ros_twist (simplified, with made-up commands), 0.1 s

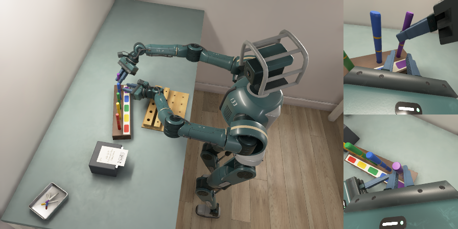R 730 -96 125, 42 57 -71, 81 -59 0, 15. L 683 -86 90, 92 -26 -29, -27 -96 0, 30. Base. Camera 296 888 1219, 7 -60 -80, -98 -21 7

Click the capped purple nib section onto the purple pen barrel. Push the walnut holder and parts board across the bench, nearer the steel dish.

right_twist: {linear: {x: 0.000, y: 0.000, z: -0.029}, angular: {x: 0.00, y: 0.00, z: 0.00}}
right_gripper: {position: 0.000}
left_twist: {linear: {x: 0.000, y: 0.000, z: 0.000}, angular: {x: 0.00, y: 0.00, z: 0.00}}
left_gripper: {position: 0.030}
cmd_vel: {linear: {x: 0.000, y: 0.000}, angular: {z: 0.00}}
